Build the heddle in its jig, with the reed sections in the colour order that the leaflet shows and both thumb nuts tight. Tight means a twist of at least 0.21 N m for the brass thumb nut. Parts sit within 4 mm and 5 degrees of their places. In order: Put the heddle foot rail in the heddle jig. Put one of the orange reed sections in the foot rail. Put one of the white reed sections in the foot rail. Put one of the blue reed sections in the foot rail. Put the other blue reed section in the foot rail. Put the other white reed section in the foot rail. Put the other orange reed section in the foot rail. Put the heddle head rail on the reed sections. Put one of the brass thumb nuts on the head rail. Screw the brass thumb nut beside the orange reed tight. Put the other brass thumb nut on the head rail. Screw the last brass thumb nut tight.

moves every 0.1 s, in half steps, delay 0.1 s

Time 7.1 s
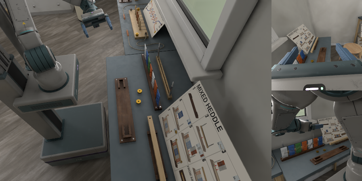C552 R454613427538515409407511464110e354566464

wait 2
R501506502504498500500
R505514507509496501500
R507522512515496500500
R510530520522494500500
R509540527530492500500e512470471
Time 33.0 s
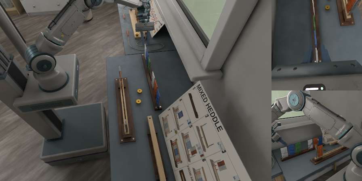C552 R513662467508581442401500487022e447581449

hold
hold
R499522498
R498544496502500499500
R499554498
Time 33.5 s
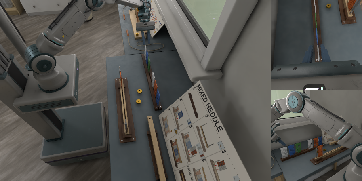C552 R514663469509581442401501486022e448583450

R499546498
R500530500
R500514500500500500478
R500504500
hold
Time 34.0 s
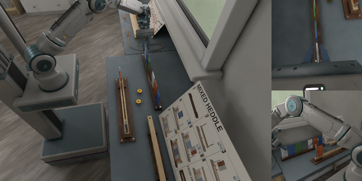C552 R514673469509581443401501486004e450587451

hold
R500496500
R500474500
R499450492
R489446463
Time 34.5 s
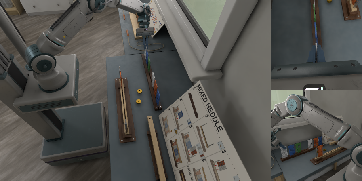C552 R513670469508582443401501486003e449586451

R478458431
R467466401
R462470384503500501500
R457472377
R457472377
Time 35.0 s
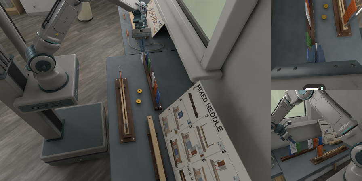C552 R506660447509582444401502486003e442568438

R457472377501502502500
R459474376
R458482374503500501500
R459496376
R458518379
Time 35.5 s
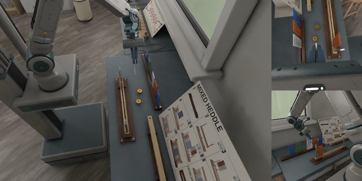C552 R495655414509583445401502486003e429552421

R458538385501500502500
R450546406
R442544429
R446536460
R458526483
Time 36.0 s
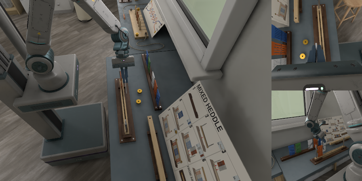C552 R482665389509583445401501486003e424547412

R477514497
hold
R500500500
hold
R500500500
R503502501502502499500
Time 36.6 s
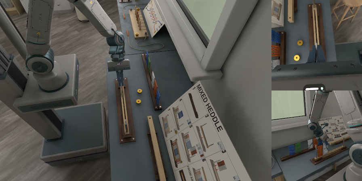C552 R478667388509583445401501486003e423547412

R504504500
R503508501
R501512502
R500510506
R499506509497500499500
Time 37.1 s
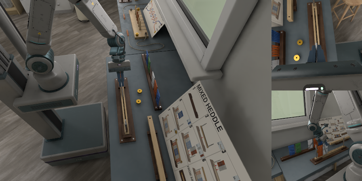C552 R478669389508584446401501487003e425548413

R499506509496500500500
R500508506495500498500
R502506504497500499500
hold
hold
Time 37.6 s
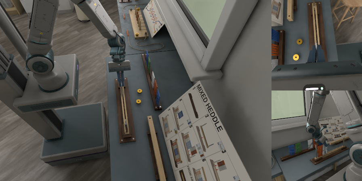C552 R478671390508581442401501487003e427549415

R500500500500500500519
hold
hold
hold
R500486500
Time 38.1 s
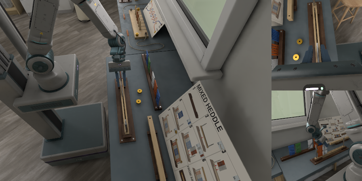C552 R478671390508581443401501487022e427549415

R501464502
R508450514
R524454536497500499500
R541466563495500498500
R553476586493500499500
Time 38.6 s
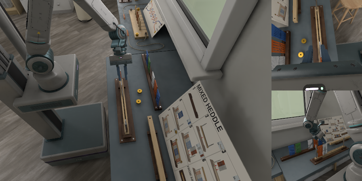C552 R482661395509581442401501487022e422547414

R561482598491500499500
R563486604491500499500
R563492604491500499500
R562498602490500498500
R562504602492500497500
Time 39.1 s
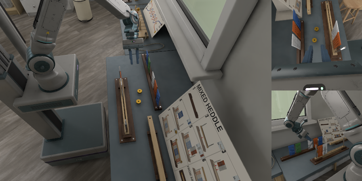C552 R496657419509577437401501487022e432555426

R562508602493500499500
R561510598493500499500
R559512595493500499500
R548512579493498499500
R535510557495498498500
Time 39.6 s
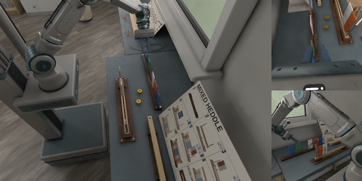C552 R512659445509572431401500488022e445572441

R520504533
hold
R503500501
hold
hold
R496522500
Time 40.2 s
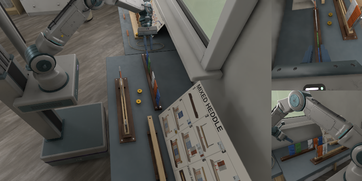C552 R517660453510571430401501487022e448580447

R494544500497498499500
R494556500
R498548501
R499530498
R500514500500500500478
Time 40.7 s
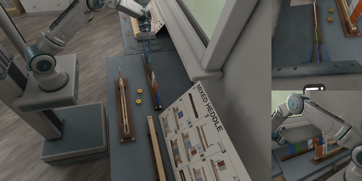C552 R516669453511570429401501486022e449585449

hold
hold
R500500500
R500496500
R499474498
R497452493
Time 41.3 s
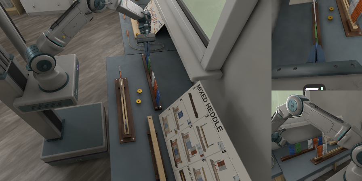C552 R516672453511569429401501486003e450585450

R489448468502500499500
R478458438e481438454
R468464407
R460468389503502501500
R456472380
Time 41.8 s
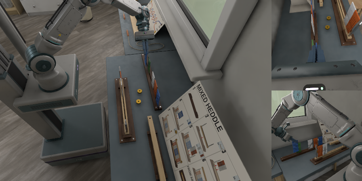C552 R512661441511570429401501486003e445572441

R458472379
R457472381501500502500
R457472381
R456482380503500501500
R456496380
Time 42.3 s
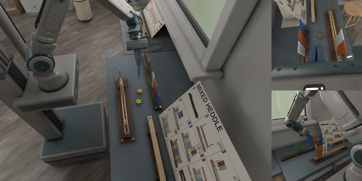C552 R500654410511571430401501486003e433555424

R458518383
R456538390501500502500
R450546411503500501500
R442544433
R445534462
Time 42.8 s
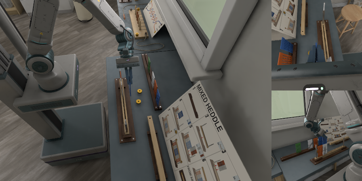C552 R490658383510572431401501486003e427549414

R459526485
R479514496
hold
hold
hold
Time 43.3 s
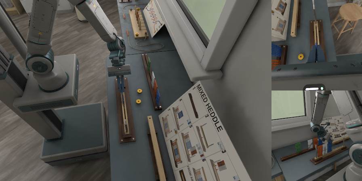C552 R480665376511572432401501486003e427549413

R502504499
R502508499500502500500
R502510499
R501512502
R499510507
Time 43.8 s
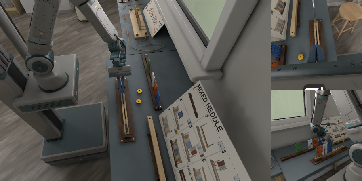C552 R480667376510572432401501487003e428550413

R499506509498500501500
R499506509496500500500
R500508506494500500500
R500506504
hold
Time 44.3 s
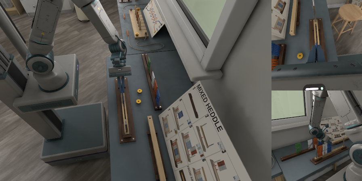C552 R480669378509570429401500487003e431552416

hold
hold
R500500500500500500519
hold
hold
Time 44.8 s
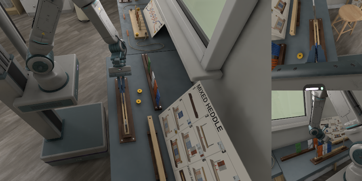C552 R480669378510570429401501487020e431552416

hold
R500496500
R500478500
R506458500
R527456497
R554466495
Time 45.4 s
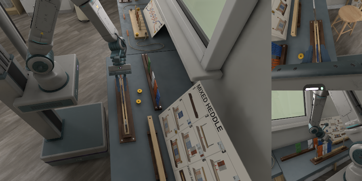C552 R480665378510570429401501487022e428550415

R586484492497500499500
R606496490496500500500
R619504489496500500500
R619504489495500498500
R613502490
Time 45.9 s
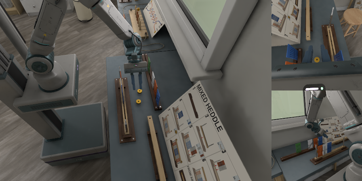C552 R503660376510568428401500487022e438556414

R605502491496498500500
R582500494497498499500
R555500497
R528500499
hold
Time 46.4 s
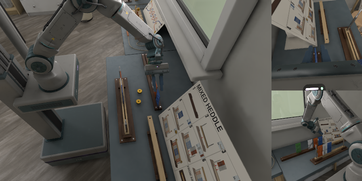C552 R526661374510567426401500487022e451568414

hold
hold
R500520500
R500540500497498499500
R500550500
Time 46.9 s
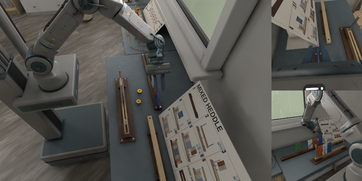C552 R527662373510566426401501487022e452569414

R500544500
R499528498
R500514500502500499478
hold
R500500500500500500500
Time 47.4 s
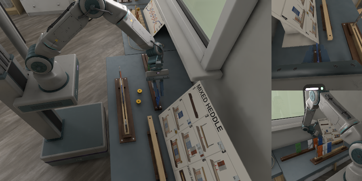C552 R527671373511566426401501486004e456573416

R500500500
R500496500
R500478500
R495456498
R474454494
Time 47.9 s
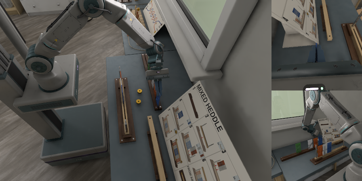C552 R527668373511566425401501486003e455573416

R446466486502500499500
R417478478503500501500
R395486472
R384490471503502501500
R384494471504502500500
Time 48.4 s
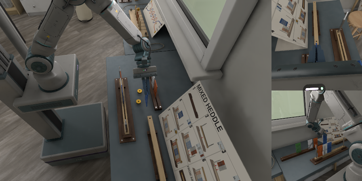C552 R508661369512567426401501486003e443560414

R387500474
R398508478503500501500
R425516486
R456520493
R481514497
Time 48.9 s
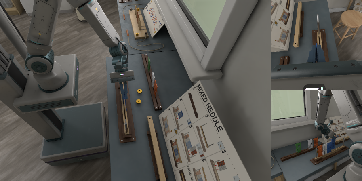C552 R483663363512568428401502486003e429550411

hold
hold
R500500500
hold
R500504500501500502500
R500508500501502502500
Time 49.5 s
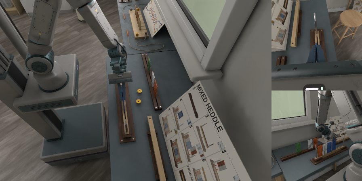C552 R482664363511568428401502486003e429550411

R501512502
R500512504
R499510507
R498506510498500501500
R499506507496500500500
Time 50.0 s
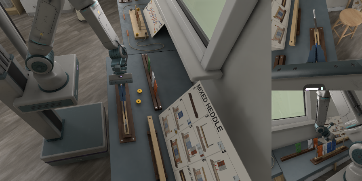C552 R482667364510569428401501487003e432551412

R500506504493500499500
R499504503
hold
R500500500
hold
R500500500500500500519
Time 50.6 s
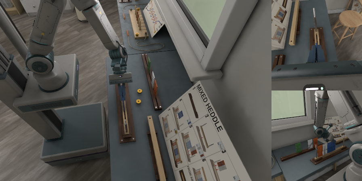C552 R481668365510566426401501487003e433553414

R500500500
hold
hold
R500496500
R500478500
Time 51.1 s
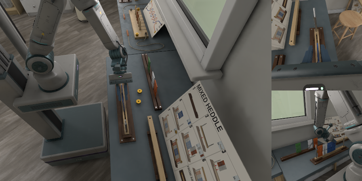C552 R482668365510566426401501487022e433553414

R503460503
R518456516
R536466535
R558482556
R575496570
